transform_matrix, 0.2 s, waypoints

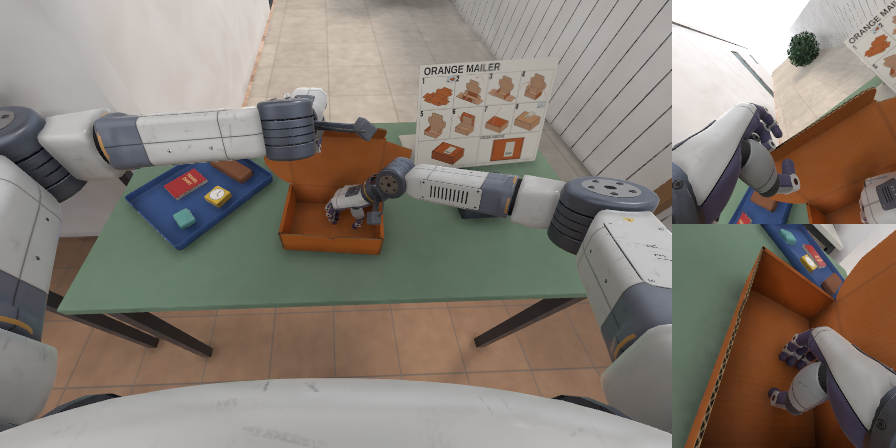R 558 -24 797, 1 0 -100, 34 94 0, 42, tips 15 20 124, 21 76 125, 5 76 125, -12 78 122, -28 81 109. L 602 38 1058, 43 -2 -90, -90 6 -44, 20, tips 17 -23 106, 17 -72 108, 6 -43 77, -10 -40 66, -21 -39 58. Base. Head 0 55. Camera 120 1 1403, 58 0 -81, 0 -100 0
right matrix: -0.940 0.342 0.009 0.558 0.342 0.940 0.000 -0.024 -0.009 0.003 -1.000 0.797; gripper: 0.042; thumb: 0.015 0.020 0.124; index: 0.021 0.076 0.125; middle: 0.005 0.076 0.125; ring: -0.012 0.078 0.122; little: -0.028 0.081 0.109
left matrix: -0.062 -0.899 0.435 0.602 -0.998 0.057 -0.025 0.038 -0.003 -0.435 -0.900 1.058; gripper: 0.020; thumb: 0.017 -0.023 0.106; index: 0.017 -0.072 0.108; middle: 0.006 -0.043 0.077; ring: -0.010 -0.040 0.066; little: -0.021 -0.039 0.058
base: 0.000 0.000 0.000
head: 0.003 0.953

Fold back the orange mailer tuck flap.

right matrix: -0.942 0.336 0.000 0.557 0.336 0.942 -0.002 -0.027 -0.001 -0.002 -1.000 0.784; gripper: 0.044; thumb: 0.015 0.017 0.124; index: 0.021 0.077 0.125; middle: 0.004 0.077 0.125; little: -0.028 0.080 0.109
left matrix: -0.055 -0.883 0.467 0.587 -0.999 0.048 -0.027 0.045 0.001 -0.467 -0.884 1.081; gripper: 0.025; thumb: 0.016 -0.019 0.106; index: 0.016 -0.076 0.108; middle: 0.006 -0.043 0.075; little: -0.022 -0.039 0.059
base: 0.000 0.000 -0.001
